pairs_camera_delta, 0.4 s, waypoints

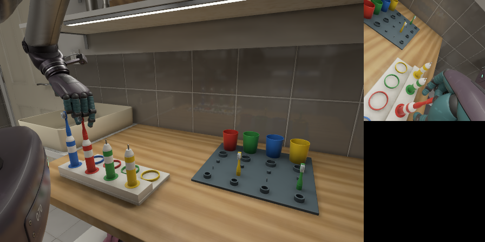R -278 1 586, 3 95 30, 86 13 -49, 22, tips 15 21 124, 15 73 125, 7 43 67, -10 40 66, -21 39 59. Base. Camera 351, -3 -96 -29

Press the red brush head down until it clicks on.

position x=-1 y=+15 z=+5 rotation rx=+0.3 ry=-0.1 rz=+0.4 grip=+1 thumb thumb_x=+0 thumb_y=+0 thumb_z=+0 index index_x=-1 index_y=+0 index_z=+1 middle middle_x=-1 middle_y=+1 middle_z=+10 ring ring_x=+0 ring_y=+0 ring_z=+0 little little_x=+0 little_y=+0 little_z=+0 | base forward=+0 left=+0 turn_left=+0.0
